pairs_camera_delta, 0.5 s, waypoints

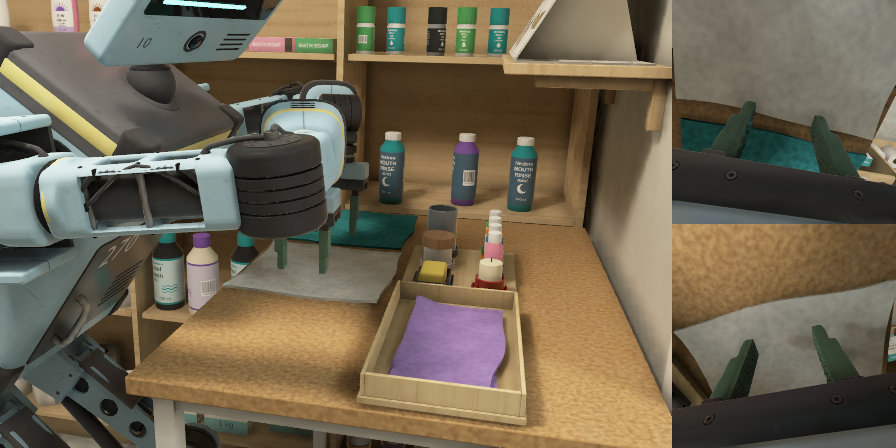R -52 60 1056, -1 94 34, -97 -9 23, 57. L -2 5 1247, -4 98 19, -97 -8 23, 57. Base. Camera 397, 2 -96 -27

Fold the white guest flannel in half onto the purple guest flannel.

R: position x=-4 y=+31 z=+6 rotation rx=+0.2 ry=+0.1 rz=-0.7 | L: position x=-4 y=+32 z=+7 rotation rx=+0.0 ry=+0.5 rz=+0.1
